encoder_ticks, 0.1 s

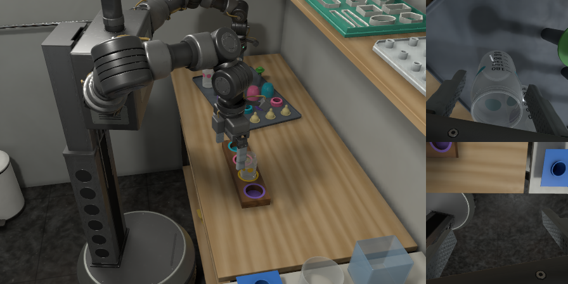R joints 155 48 -142 117 -76 35 -63, 420 -409 1178, 0 0 -100, 44 -90 0, 110. L joints 99 67 -125 70 -66 12 -108, 459 644 882, 0 0 -100, -40 -92 0, 76. Torso joints 761. Base. Camera 406 -1261 1855, -3 80 -61, 100 4 1
3813,2598,431,3375,1182,2449,1333,110,3169,2806,628,2848,1301,2184,818,76,761,0,0,2048

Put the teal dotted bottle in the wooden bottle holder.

3813,2598,431,3375,1182,2450,1333,110,3170,2806,628,2848,1300,2185,818,52,761,0,0,2048
